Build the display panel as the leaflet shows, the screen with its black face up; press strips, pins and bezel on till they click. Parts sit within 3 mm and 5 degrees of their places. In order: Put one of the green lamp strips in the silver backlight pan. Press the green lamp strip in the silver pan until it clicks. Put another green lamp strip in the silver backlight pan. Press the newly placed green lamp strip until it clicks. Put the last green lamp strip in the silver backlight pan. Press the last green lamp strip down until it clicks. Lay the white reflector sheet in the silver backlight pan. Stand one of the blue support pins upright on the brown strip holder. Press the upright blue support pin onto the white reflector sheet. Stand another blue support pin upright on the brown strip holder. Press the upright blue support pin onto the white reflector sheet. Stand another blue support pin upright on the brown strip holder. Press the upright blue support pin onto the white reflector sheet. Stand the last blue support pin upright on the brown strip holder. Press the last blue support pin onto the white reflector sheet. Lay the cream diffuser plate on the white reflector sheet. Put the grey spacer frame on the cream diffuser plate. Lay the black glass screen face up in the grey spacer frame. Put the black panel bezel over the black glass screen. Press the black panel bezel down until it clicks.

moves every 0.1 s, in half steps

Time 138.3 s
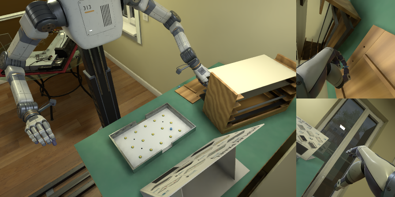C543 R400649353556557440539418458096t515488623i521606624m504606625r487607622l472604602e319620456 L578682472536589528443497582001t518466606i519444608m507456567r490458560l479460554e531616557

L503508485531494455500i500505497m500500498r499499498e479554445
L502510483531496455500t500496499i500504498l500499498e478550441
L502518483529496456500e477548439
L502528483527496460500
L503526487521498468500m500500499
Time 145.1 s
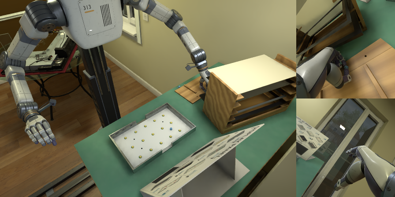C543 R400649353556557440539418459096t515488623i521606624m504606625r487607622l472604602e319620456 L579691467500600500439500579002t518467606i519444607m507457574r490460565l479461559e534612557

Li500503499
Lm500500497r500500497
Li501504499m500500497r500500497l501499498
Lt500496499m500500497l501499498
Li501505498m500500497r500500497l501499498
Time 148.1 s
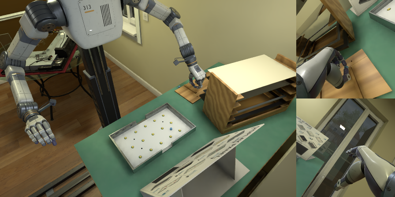C543 R400649353556557440539418458096t515488623i521606624m504606625r487607622l472604602e319620456 L559680463500600500439500579002t517466606i519444608m507455563r490458556l478458551e531610563

L426496421e483562447
L427496422
L426498424
L426498424
L427498422500502500500
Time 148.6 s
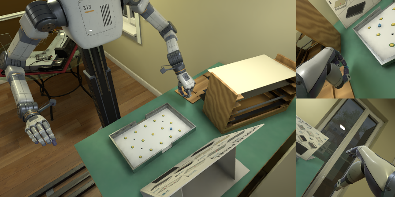C543 R400649353556557440539418458096t515488623i521606624m504606625r487607622l472604602e319620456 L540679443500600500439500579002t517466606i519444608m507455563r490458556l478458551e525626548

L426498421t502489495i503512493r500499499
L427498422
L425498422
L425498422e465532418
L426498424e466526417
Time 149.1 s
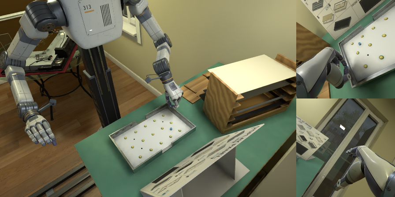C543 R400649353556557440539418458096t515488623i521606624m504606625r487607622l472604602e319620456 L521678423500600500440500580002t518466607i518444608m507455563r490457556l478458551e516638528

L427498425
L427498425
L425498422500502500500
L426498421
L426498424
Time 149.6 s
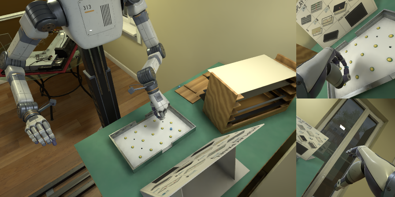C543 R400649353556557440539418458096t515488623i521606624m504606625r487607622l472604602e319620456 L502678404500600500441500580002t518466607i519444608m507455563r490457556l478458551e505642507

L427496422e456496420
L427498422e456490420
L436502423
L448508426e470480427
L465512428e496468428
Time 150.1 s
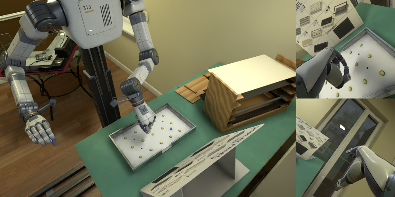C543 R400649353556557440539418458096t515488623i521606624m504606625r487607622l472604602e319620456 L486679384500600501441500580002t518466607i519444609m507455563r490457556l478458551e494639486

L481518435e513458433
L492520439e517454438
L499524447e513456443
L499526454e507462451
L499526467e501472466
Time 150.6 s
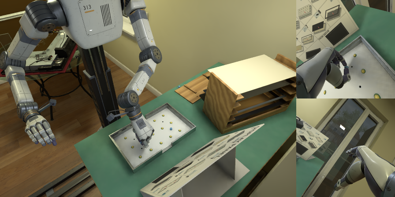C543 R400649353556557440539418458096t515488623i521606624m504606625r487607622l472604602e319620456 L484685371501600501441500580002t518466607i519444609m507455563r490457556l478458551e496629471

L499520483e501484479
L501514494e502492493
hold
hold
L498500501
hold
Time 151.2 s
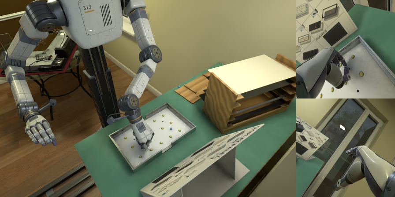C543 R400649353556557440539418459096t515488623i521606624m504606625r487607622l472604602e319620456 L484687369500600500441500580002t518466607i519444609m507455563r490457556l478458551e496626468

hold
L500502500
L500504500e509494498
L500506500e512490496
L503508500e512490496
L501508502e507492497
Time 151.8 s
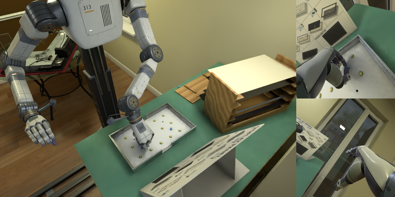C543 R400649353556557440539418459096t515488623i521606624m504606625r487607622l472604602e319620456 L484688369500600500441500581002t518466607i519444609m507455563r490457556l478458551e498625467

L500508500e507492497
L500506500e506492495
Le507492497
hold
hold
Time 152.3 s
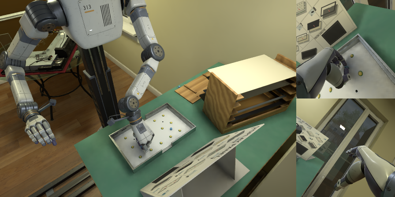C543 R400649353556557440539418459096t515488623i521606624m504606625r487607622l472604602e319620456 L484689369500600500441500580002t518466607i519444609m507455563r490457556l478458551e499623466

L500506500t501487494i503514490
L500508500t502482491i504518487e505494496
L500510500t502482490i504518486e508490494
L501512502t502481490i504519486e508490494
L501516502e503494495
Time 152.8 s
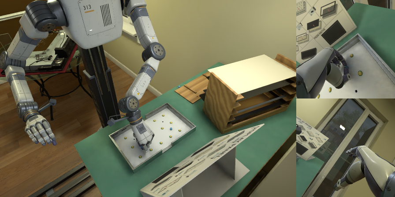C543 R400649354556557440539418459096t515488623i521606624m504606625r487607622l472604602e319620456 L484690369500600500441500581002t518466606i519444608m507455563r490457556l478458551e501622465

L501518502e502494496
L501520502e499496496
L501522502e499496496
hold
hold
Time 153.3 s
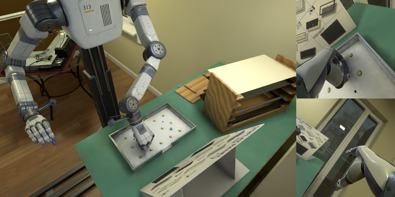C543 R400649354556557440539418459096t515488623i521606624m504606625r487607622l472604602e319620456 L484691369500600499441501581002t518466606i519444608m507455563r490457556l478458551e502620463

hold
L501510502t501490496i502511494
L498504501500500500500t500499500i500501500
Lt500502500i500498500
L498502501t500505500i500496500
L500498500t499511500i499487499m500501503r500501502l500501501
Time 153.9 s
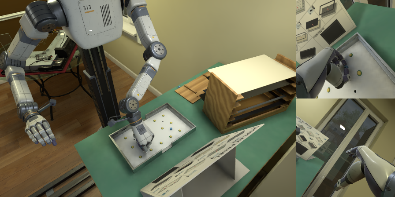C543 R400649353556557440539418458096t515488623i521606624m504606625r487607622l472604602e319620456 L484691369500600499441501581005t518468606i519442608m507455563r490457556l478458551e502620464

L499494498t499511500i498487499m500501506r501503503l501502505
L499490498t500504500i499492499r500502506l500501503
L500486500500502500500t500499500m499500506r500501504l501502505
L503480503500504497500i500501500m499500505l500500503e516490500
L502474506500504497500m500501505r500500502e526484500
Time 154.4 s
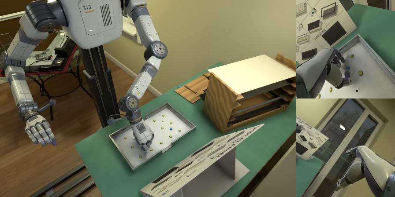C543 R400649353556557440539418458096t515488623i521606624m504606625r487607622l472604602e319620456 L484688370501600499442501581017t517475606i517431607m506456571r490460562l478460557e504619464

L506462511499506496500r500500502l500500502e534482504
L508454517499510493500r500500502
L516452533500518490500r500500502
L525460554500524487500r500500502l501500501
L539476577501530482500r500500502
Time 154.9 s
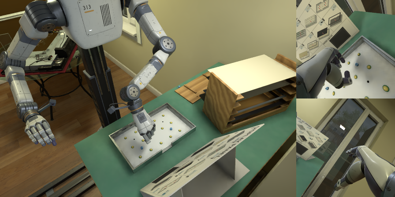C543 R400649353556557440539418458096t515488623i521606624m504606625r487607622l472604602e319620456 L488678376508600498452506588016t517475606i517431607m507457574r490460565l478460559e516616469

L544488590498532478500l501501501e584486573
L549494596498534478500e585480580
L549494599500536477500e581476589
L549496599500536477500e573472590
L549496599500536477500
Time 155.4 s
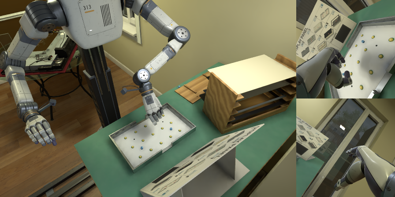C543 R400649353556557440539418459096t515488623i521606624m504606625r487607622l472604602e319620456 L501675400527596491483514597016t517475606i517431607m507457574r490460566l479461560e537611490

L549496599501536479500
L547496600501536479500
L549498599498536478500e544456603
L548502598498536478500e537454604
L548506598500536477500e527456607
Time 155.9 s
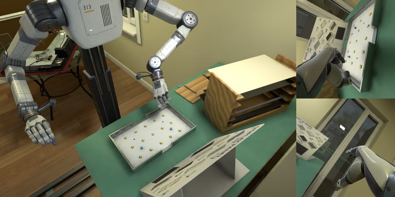C543 R400649353556557440539418459096t515488623i521606624m504606625r487607622l472604602e319620456 L514674425540589479517515597016t517475606i517431607m507457574r490460566l479461560e550601516

L547510600500534477500e516456610
L549512602498534478500
L549514599499534480500
L549514599498536478500
L548512598498534478500
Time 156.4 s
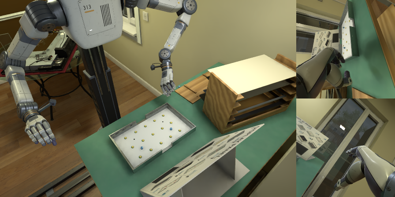C543 R400649353556557440539418459096t515488623i521606624m504606625r487607622l472604602e319620456 L526676450548580463549510587016t517475606i517431607m507457574r490460566l479461560e551590544

L544512590499532480500
L541510580501528482500
L538512572500526484500
L535520569499522486500
L533530563500516490500
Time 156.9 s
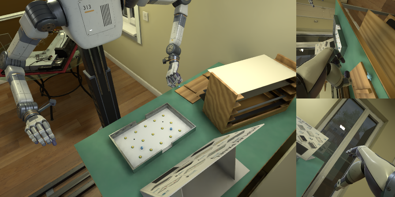C543 R400649353556557440539418459096t515488623i521606624m504606625r487607622l472604602e319620456 L537679470550572451569501572016t517475606i517431607m507457574r490460566l479461560e545582562

L523534548499508496500
L516534533
L510528522500502500500
L507520515
hold
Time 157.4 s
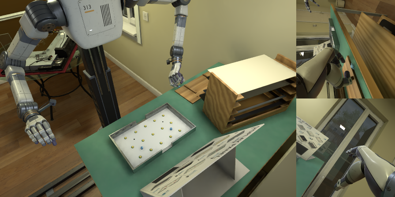C543 R400649353556557440539418458096t515488623i521606624m504606625r487607622l472604602e319620456 L541687479549571449572500569016t517475606i517431607m507457574r490460566l479461560e545582563

hold
hold
L503500500497490503500
L503500500493480508500
L500500500489470512500
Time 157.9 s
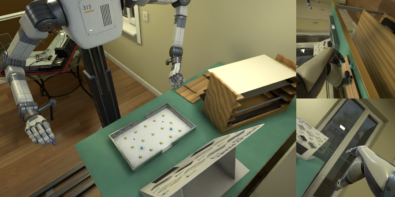C543 R400649353556557440539418458096t515488623i521606624m504606625r487607622l472604602e319620456 L541687479551571451567503574016t517475606i517431607m507457574r490460566l479461560e544583563

L499500498484462515500
L499500498483456517500
L499500498482456519500
L500500500484456518500
L500500500484456518500e498524488
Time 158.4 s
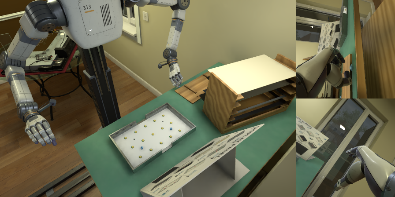C543 R400649353556557440539418458096t515488623i521606624m504606625r487607622l472604602e319620456 L541687479556573460535523591016t517475606i517431607m507457574r490460566l479461560e543588563

L497500500484454518500
L499500498483454517500
L499502498483456517500
L499500498484456518500
L499500498484456518500
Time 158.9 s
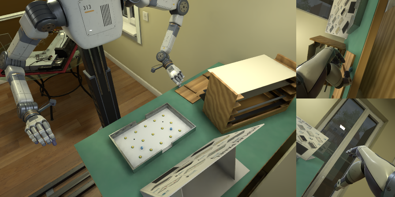C543 R400649353556557440539418459096t515488623i521606624m504606625r487607622l472604602e319620456 L541687480557577472492539592016t517475606i517431607m507457574r490460566l479461560e542595560

L499500498484456518500
L500500500483456517500
L499500498483456517500e493530482
L500500500484454518500
L500500497484456518500
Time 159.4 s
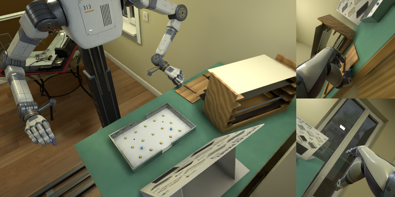C543 R400649353556557440539418459096t515488623i521606624m504606625r487607622l472604602e319620456 L541688480553583481452547574016t517475606i517431607m507457574r490460566l479461560e540603557

L499500498484456518500
L500500500484456518500
L500500500484454518500
L502500499484454518500
L502500499484456518500e495522484
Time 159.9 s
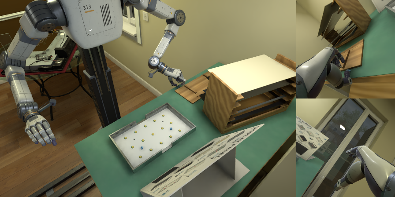C543 R400649353556557440539418459096t515488623i521606624m504606625r487607622l472604602e319620456 L541688480545589488421545541016t517475606i517431607m507457574r490460566l479461560e537610554

L500500500484456518500
L503500500484456518500
L501500502484454518500
L501500502484454518500
L500500500484456518500
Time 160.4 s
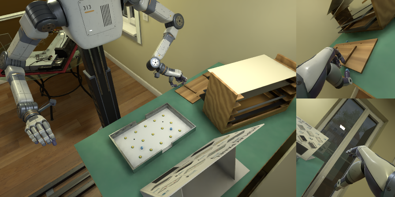C543 R400649353556557440539418459096t515488623i521606624m504606625r487607622l472604602e319620456 L541688480534594490406534500016t517475606i517431607m507457574r490460566l479461560e535615551

L501500502484456518500e494512489
L501500502484456518500
L503500500484456518500
L500500500482454519500
L500500500484456518500
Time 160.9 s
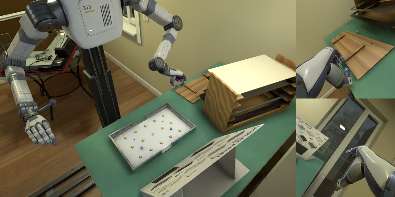C543 R400649353556557440539418459096t515488623i521606624m504606625r487607622l472604602e319620456 L540688480522597487410515459016t517475606i517431607m507457574r490460566l479461560e533618549

L500500500484458518500
L500500500487466513500
L500500500490474510500e500502497
L500500500495486507500
hold
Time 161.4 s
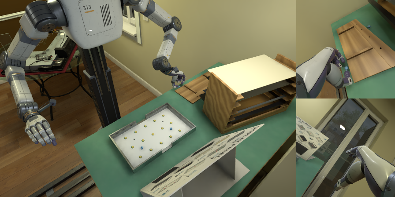C543 R400649353556557440539418459096t515488623i521606624m504606625r487607622l472604602e319620456 L540688480516597482423500436016t517475606i517431607m507457574r490460566l479461560e532620549

hold
L500500500505510496500
L500500500508520491500
L500500500513532487500
L500500500516540485500
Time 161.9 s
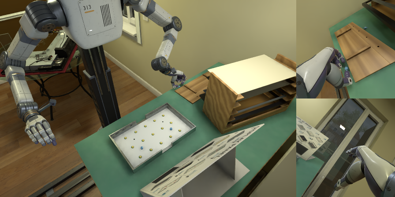C543 R400649353556557440539418458096t515488623i521606624m504606625r487607622l472604602e319620456 L540688480518597485416507446016t517475606i517431607m507457574r490460566l479461560e532619549

L500500500518546481500
L500500500518546481500
L499500498518546481500
L499500498518546481500
L499500498518546481500e513482503
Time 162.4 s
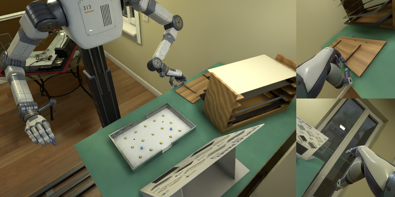C543 R400649353556557440539418459096t515488623i521606624m504606625r487607622l472604602e319620456 L541688480529595491405528486016t517475606i517431607m507457574r490460566l479461560e534617550

L499500498519546482500
L500500500519546482500
L500500500518546481500
L500500500516548482500
L500500500517546483500
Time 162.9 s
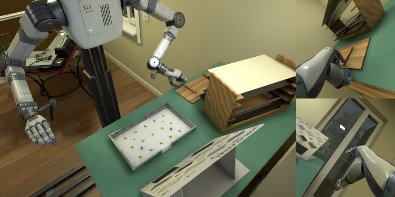C543 R400649353556557440539418459096t515488623i521606624m504606625r487607622l472604602e319620456 L541688480541591491414542529016t517475606i517431607m507457574r490460566l479461560e537612552

L498500501519546482500
L498500501518546481500
L500500500516546482500e515472509
L500500500516546482500
L500500500519546482500
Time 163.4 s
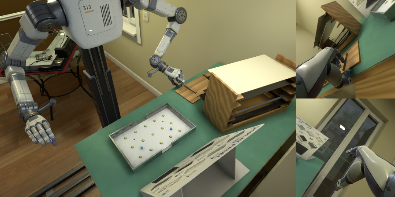C543 R400649353556557440539418459096t515488623i521606624m504606625r487607622l472604602e319620456 L541688480551585486442546567016t517475606i517431607m507457574r490460566l479461560e540605555

L500500503519546482500
L501500502519546482500
L501500502516546482500
L501500502516548482500
L501500502519548482500
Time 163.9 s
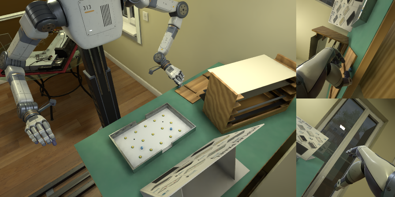C543 R400649353556557440539418459096t515488623i521606624m504606625r487607622l472604602e319620456 L541687480558578477482540590016t517475606i517431607m507457574r490460566l479461560e542597559

L500500500519546482500
L501500502517546483500
L501500502517546483500
L501498502519546482500
L501500502518546481500
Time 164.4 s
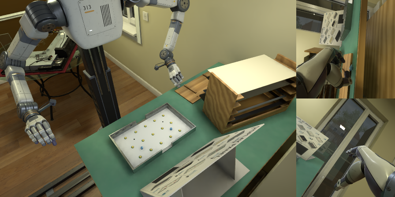C543 R400649353556557440539418459096t515488623i521606624m504606625r487607622l472604602e319620456 L542687480559573466526523594016t517475606i517431607m507457574r490460566l479461560e543590562

L503500500516546482500
L501500502517546483500
L500498500517546483500e507474499
L500500500516538485500
L502500499512526490500
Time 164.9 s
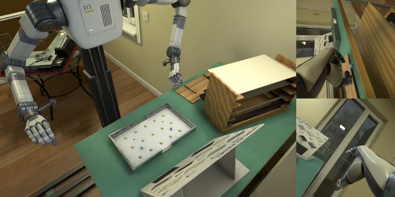C543 R400649353556557440539418459096t515488623i521606624m504606625r487607622l472604602e319620456 L542687479554570454562503578016t517475606i517431607m507457574r490460566l479461560e545584563

L500502500506514495500
hold
L498500501
hold
hold
L500500500497490505500
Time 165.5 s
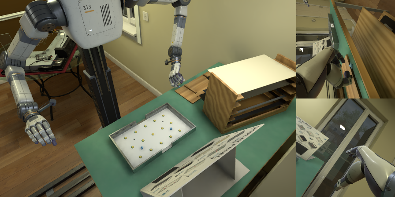C543 R400649353556557440539418459096t515488623i521606624m504606625r487607622l472604602e319620456 L542687479553570453567500574016t517475606i517431607m507457574r490460566l479461560e545583563

L500500500492480509500
L499500498487468513500
L500500497484460515500
L500500500483456517500
L500500500481454518500
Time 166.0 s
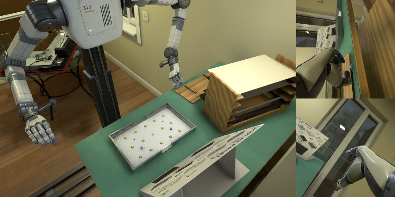C543 R400649353556557440539418459096t515488623i521606624m504606625r487607622l472604602e319620456 L542687480557572460543515589016t517475606i517431607m507457574r490460566l479461560e544587562

L499500498481452518500
L499500498482454519500
L497500500482454519500
L499500498481454518500
L499500498483454517500
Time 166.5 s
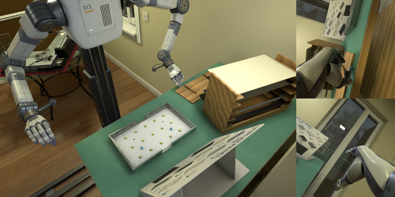C543 R400649353556557440539418459096t515488623i521606624m504606625r487607622l472604602e319620456 L541687480558577472500534594016t517475606i517431607m507457574r490460566l479461560e543594560

L499500498483452517500e496532483
L499500498483454517500
L499500498481454518500
L499500498482454519500
L499500498482454519500
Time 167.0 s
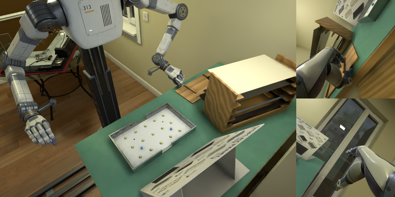C543 R400649353556557440539418458096t515488623i521606624m504606625r487607622l472604602e319620456 L541688480554582483457545578016t517475606i517431607m507457574r490460566l479461560e541602557

L500500500483454517500
L500502500483454517500
L502500499481454518500
L502500499482454519500e493524482
L500500500482452519500
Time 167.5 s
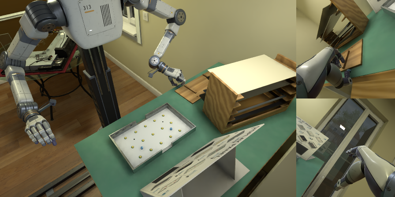C543 R400649353556557440539418459096t515488623i521606624m504606625r487607622l472604602e319620456 L541688480545589489423545546016t517475606i517431607m507457574r490460566l479461560e538609554

L502498499484452518500
L500500500484454518500
L500500500481454518500
L498502501481454518500
L501500502482454519500e493516488
